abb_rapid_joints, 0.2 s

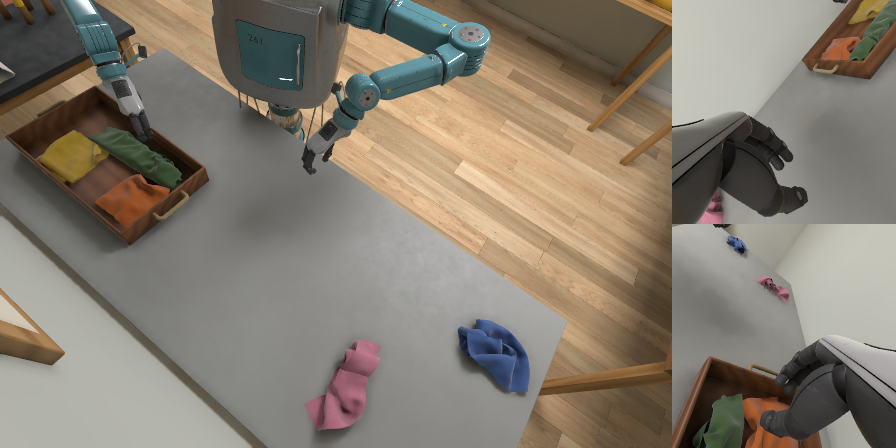R joints 85 73 -86 120 78 -45 10, 465 -246 1000, 6 6 -100, 76 64 9, 33, tips 15 23 125, 21 70 125, 4 70 126. L joints 116 68 -116 128 72 -46 31, 438 224 1012, 0 1 -100, -81 58 1, 34, tips 15 -23 125, 21 -72 126, 4 -71 125. Torso joints 326. Base. Camera 1042 312 1792, -49 0 -87, -22 97 12
T_ROB_R: MoveAbsJ [85.4,73.1,-85.5,120.3,77.6,-44.8,10.0], vmax, fine, tool0;
T_ROB_R: g_MoveTo 32.5;
T_ROB_R: Set_thumb [15.3,22.9,124.5];
T_ROB_R: Set_index [21.1,70.4,125.4];
T_ROB_R: Set_middle [4.3,70.3,125.6];
T_ROB_L: MoveAbsJ [115.9,68.2,-116.4,127.8,72.0,-46.3,31.3], vmax, fine, tool0;
T_ROB_L: g_MoveTo 33.8;
T_ROB_L: Set_thumb [14.7,-22.6,124.6];
T_ROB_L: Set_index [21.0,-71.5,125.5];
T_ROB_L: Set_middle [4.0,-71.4,125.5];
Set_torso [326.4];
Set_base [0.0,0.0,0.0];

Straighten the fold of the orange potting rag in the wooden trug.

T_ROB_R: MoveAbsJ [85.0,72.3,-85.6,120.0,73.9,-45.1,15.0], vmax, fine, tool0;
T_ROB_R: g_MoveTo 32.7;
T_ROB_R: Set_thumb [15.1,22.5,124.5];
T_ROB_R: Set_index [21.1,71.2,125.5];
T_ROB_R: Set_middle [4.3,71.1,125.7];
T_ROB_L: g_MoveTo 34.0;
T_ROB_L: Set_thumb [14.8,-22.4,124.6];
